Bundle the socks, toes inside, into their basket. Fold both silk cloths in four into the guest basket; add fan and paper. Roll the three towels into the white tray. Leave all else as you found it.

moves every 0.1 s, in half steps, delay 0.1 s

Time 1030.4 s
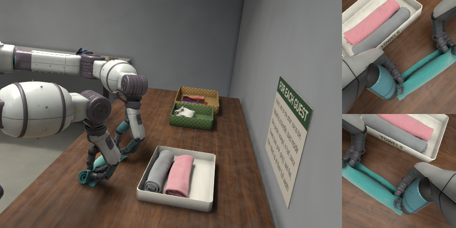C521 R450645484448582526582556488004t522546652i530571654m506570653e364575405 L464645528443582509426444538001t521453652i530431654m506432653e415590630

R516512495 L516512495
L506504498500502500500
hold
hold
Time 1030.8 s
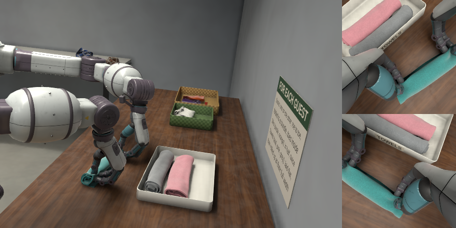C521 R453647483447580526581557488004t522546652i530571654m506570653e366576406 L467647527441580510428442539001t521453652i530431654m506432653e416591627

hold
R502500499497500492500
R502496499492500483500t500503498i499499499m500503500
R502494499490502477500t499492500i500509500m500511501
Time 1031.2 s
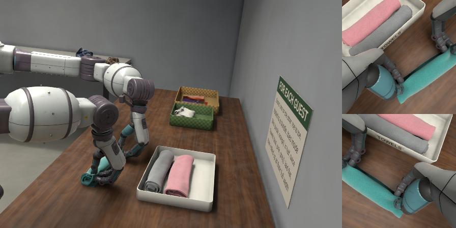C521 R453647483448582526582556487004t522546652i530571654m506570653e365575406 L467647527441580510428442539001t521453652i530431654m506432653e416591627

R501494502490502477500t499483501i500515501m500516501
R503496500491502479500t499482502i500516501m500514501
R503496500491502482500i500510501e488486491
R504496499491502482500t500496500i500503500
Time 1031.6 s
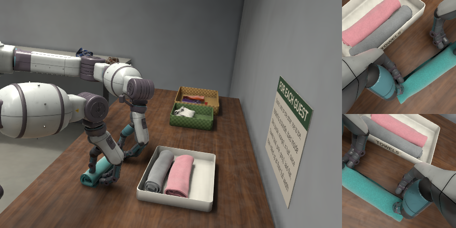C521 R454646483463591520590540482035t521531653i530586655m506586654e361573403 L467647527441580510428443539001t521453652i530431654m506432653e416591627

R503496500491502482500
R503496500491502482500
R503496500491500482500
R504496499491500482500
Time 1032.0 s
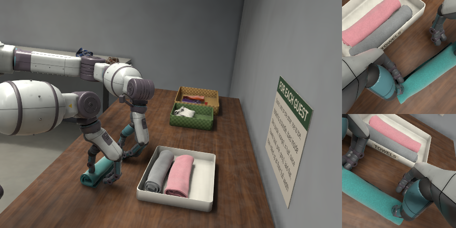C521 R455645483474595515594529479038t521529653i530587655m506588654e360572402 L467647527441580510428442539001t521453652i530431654m506432653e416591627

R503498500489500483500
R503496500489500483500
R503496500489500483500e496488498
R503496500489500483500
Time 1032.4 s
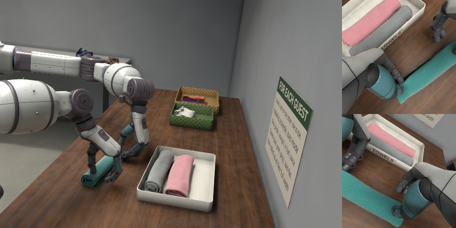C521 R457645482486599508596515478038t521529653i530587655m505588654e359571401 L467647527441580510428442539001t521453652i530431654m506432653e416591627

R504496499491500484500
R503500500493500490500
hold
hold
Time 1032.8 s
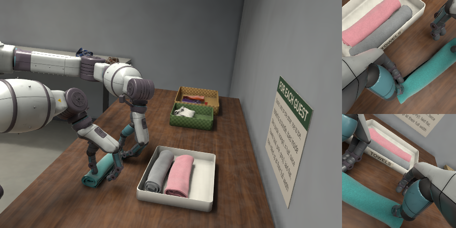C521 R458644482496600501597504477038t521529653i530587655m506588654e359570401 L467647527441580510428443539001t521453652i530431654m506432653e416591627

hold
R500488500500500497500t500498500i500501500m500501500
R498476501499500496500t500495500i500505500m500505500
R498468501499500496500t500491500i500508500m500508500
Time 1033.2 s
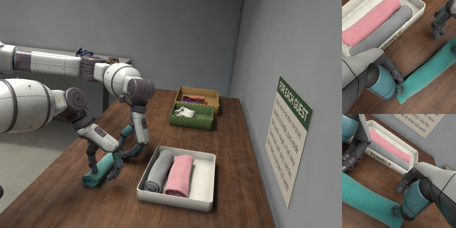C521 R458643482497600501597503477040t521528653i530588655m505588654e358570401 L467647527441580510428442539001t521453652i530431654m506432653e416591627

R497470500499500496500i500508500m500508500
R491478504499498496500 L500500500
R481484512498496494500
R477488515498494497500e494488495
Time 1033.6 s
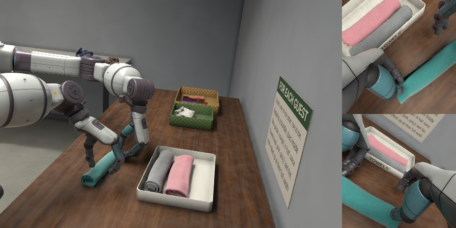C521 R456637483501600500598499478056t521520653i530596655m505597655e357568399 L467647527441580510428442539001t521453652i530431654m506432653e416591627

R477490515498494497500 Le502498499
R475498517498494497500e492498493 Le498494501
R474500515499494496500e492504493
R470516510500494500500 Le500504500
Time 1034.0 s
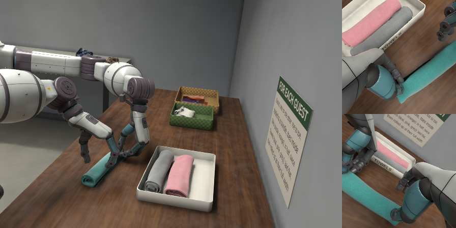C521 R451636486504600498598495482057t521520653i530596655m505597655e355567398 L467647527441580510428443539001t521453652i530431654m506432653e416591627

R476512508500492500500e490508490 Le498498501
R486502508e494506495
R490508503500498500500
hold
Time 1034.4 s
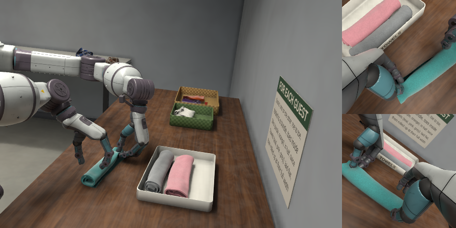C521 R447637488505600498599495486057t521520653i530596655m505597655e354568397 L467647527441580510428442539001t521453652i530431654m506432653e416590627

hold
hold
R503510500
R503522500
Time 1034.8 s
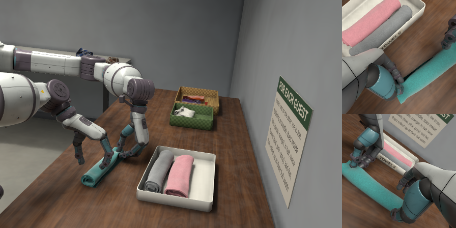C521 R447638487505600498599495486057t521520653i530596655m505597655e353568397 L467647527441580510428442539001t521453652i530431654m506432653e416590627

R503530500
R502530499
R502536499
R500540500e504512502
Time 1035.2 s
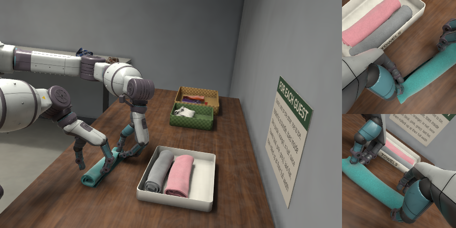C521 R448644487505600498599495486057t521520653i530596655m505597655e354572397 L467647527441580510428443539001t521453652i530431654m506432653e416590627

R500528500e504506502
R500510500
hold
hold
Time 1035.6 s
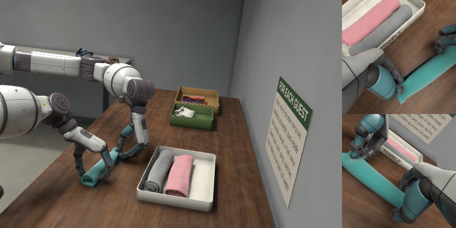C521 R448648487505600498599495486057t521520653i530596655m505597655e355572397 L467647527441580510428443539001t521453652i530431654m506432653e416591627

hold
hold
L502498499498498491500t501493498i500504498m500499500
L502496499495498481500t500503500i500495500m500492501
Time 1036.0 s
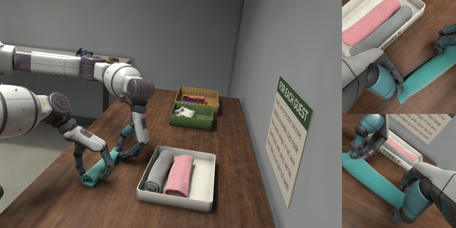C521 R448648487505600498599495486057t521520653i530596655m505597655e355572397 L467647527443581510427444539001t521453652i530431654m506432653e416590628

L500494500495498476500t500515501i500486501m500484501
L500496500495498476500t500519502i500483501m500484501
L503496500496498478500t500517501m500488501
L503498498496498478500t500508500
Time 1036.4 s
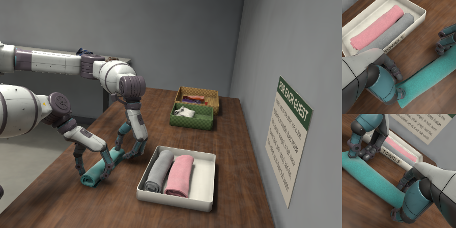C521 R448648487505600498599495486057t521520653i530596655m505597655e355572397 L468646527457590506418458539034t521469653i530415655m505415654e414590635

L502496499497498480500
L502496499497498480500
L502496499497498480500
L503496500498498481500e493490520
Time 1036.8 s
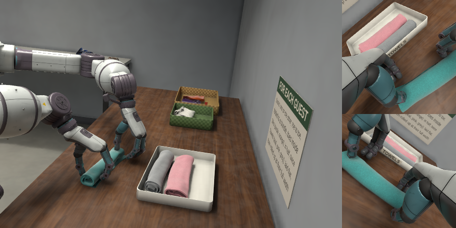C521 R448648487505600498599495486057t521520653i530596655m505597655e355572397 L469646526471596503412472539038t521472653i530413655m505413655e413590639

L502496499498500481500
L503496498497500480500
L503498498497500480500
L504496499500500480500
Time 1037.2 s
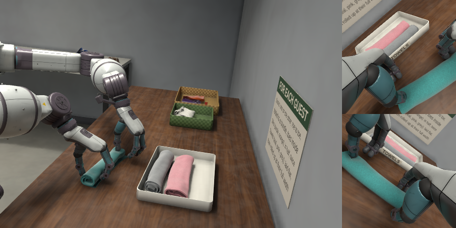C521 R448648487505600498599495486057t521520653i530596655m505597655e355572397 L470645526484599502409485539038t521472653i530413655m505413655e411589643

L503496498500500480500
L502498496498500481500
L502500499499500488500
hold
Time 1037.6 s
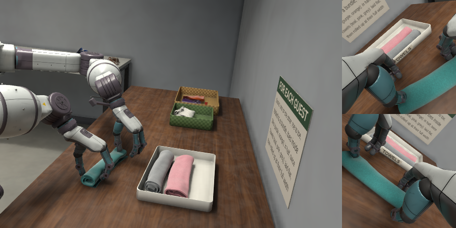C521 R448648487505600498599495486057t521520653i530596655m505597655e355572397 L471644525496600501408496539038t521472653i530413655m505413655e411589644

hold
hold
L500488500499500498500t500503501i500497500m500496500
L498474501499500496500t500507501i500493500m500492500
L498466501498500494500t500509500i500491500m500490500
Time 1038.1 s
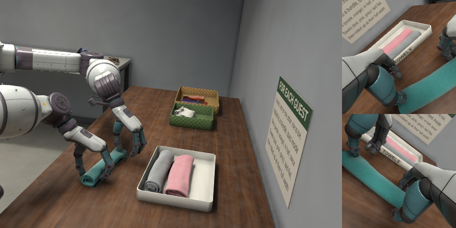C521 R448648487505600498599495486057t521520653i530596655m505597655e355572397 L472642526498600501408498539044t521474654i530410655m505410655e410588645

L496470501499500496500i500493500e498482507
L490476503499500496500
L479484506499502496500
L472490506499504496500
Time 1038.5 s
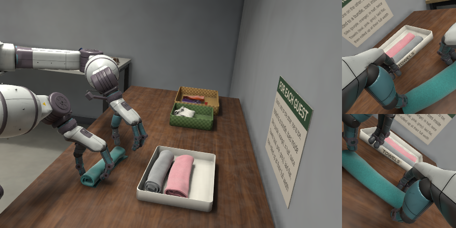C521 R448648487505600498599495486057t521520653i530596655m505597655e355572398 L469637526501600500408501539057t521481653i530403655m505403655e409586647

L470492507499504496500
L472496506498504497500
L472504503499504498500
L473508501499506498500
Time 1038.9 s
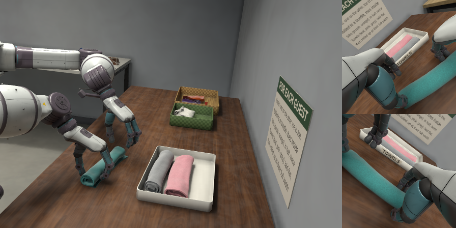C521 R448648487505600498599495486057t521520653i530596655m505597655e355572397 L464636527504600499409504542058t521481653i530403655m505403655e408587651

L474510502e494500512
L482506503
L493502500500502500500
hold
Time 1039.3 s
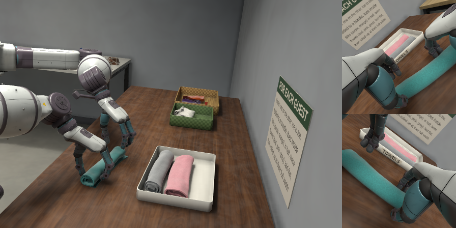C521 R448648487505600498599495486057t521520653i530596655m505597655e355572397 L460637528505600498410505544058t521481653i530403655m505403655e407587653

hold
L500510500
L500520500
L500528500
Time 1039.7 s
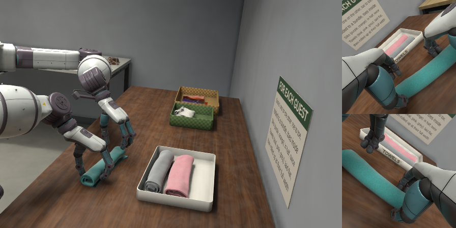C521 R448648487505600498599495486057t521520653i530596655m505597655e355572397 L460639528505600498410505544058t521481653i530403655m505403655e407587653

L500528500
L500528500
L500528500
L500526500
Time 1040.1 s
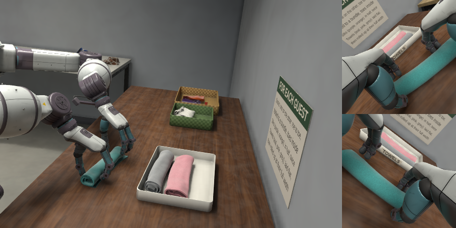C521 R448648487505600498599495486057t521520653i530596655m505597655e355572397 L460645528505600498410505544058t521481653i530403655m505403655e406591653

L500524500e498506501
L500516500
hold
hold
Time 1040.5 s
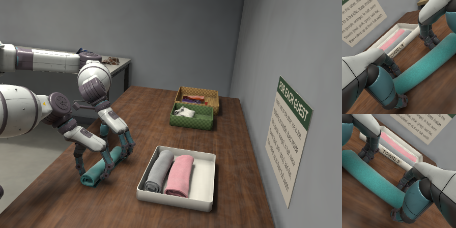C521 R448648487505600498599495486057t521520653i530596655m505597655e355572398 L460648528505600498411505544058t521481653i530403655m505403655e406592653

hold
Rt500503500i500498500m500498500 Lt500497500i500502500m500502500
Rt500506500i500495500m500495500 Lt500494500i500505500m500506500
Ri500491500m500491500 Lt500491500i500509500m500509500
Rt500504500i500495500m500495500 Lt500495500i500505500m500506500
Rt500503500i500495500m500495500 Lt500497500i500505500m500506500
